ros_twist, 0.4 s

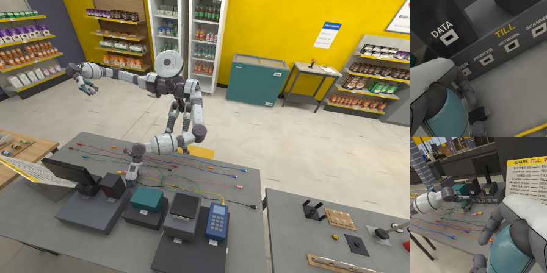R 445 -520 344, -21 74 -65, 96 26 -1, 8, tips 24 38 133, 26 78 136, 9 55 93. L 941 18 3, 0 0 -100, -99 -10 0, 16, tips 24 -32 133, 26 -84 135, 9 -54 89. Base. Camera 1443 535 1013, -74 -10 -67, -20 98 9

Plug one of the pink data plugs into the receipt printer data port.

right_twist: {linear: {x: 0.000, y: 0.000, z: 0.000}, angular: {x: 0.00, y: 0.00, z: 0.00}}
right_gripper: {position: 0.008}
right_thumb: {thumb_x: 0.000, thumb_y: 0.000, thumb_z: 0.000}
right_index: {index_x: 0.000, index_y: 0.000, index_z: 0.000}
right_middle: {middle_x: 0.000, middle_y: 0.000, middle_z: 0.000}
left_twist: {linear: {x: -0.005, y: -0.002, z: 0.046}, angular: {x: 0.00, y: 0.00, z: 0.00}}
left_gripper: {position: 0.015}
left_thumb: {thumb_x: 0.000, thumb_y: 0.000, thumb_z: 0.000}
left_index: {index_x: 0.000, index_y: 0.000, index_z: 0.000}
left_middle: {middle_x: 0.000, middle_y: 0.001, middle_z: 0.004}
cmd_vel: {linear: {x: 0.000, y: 0.000}, angular: {z: 0.000}}
